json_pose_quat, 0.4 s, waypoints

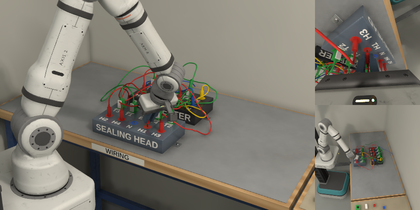R 455 -9 85, 15 53 -84, -96 27 0, 11. Base. Camera -534 -1001 805, 65 63 -43, 70 -71 2
{"arm": {"position": [0.455, -0.009, 0.085], "rotation": [0.229, -0.581, 0.762, 0.173], "gripper": 0.011}, "base": [0.000, 0.000, 0.000]}

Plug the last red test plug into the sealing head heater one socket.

{"arm": {"position": [0.455, -0.009, 0.075], "gripper": 0.000}}
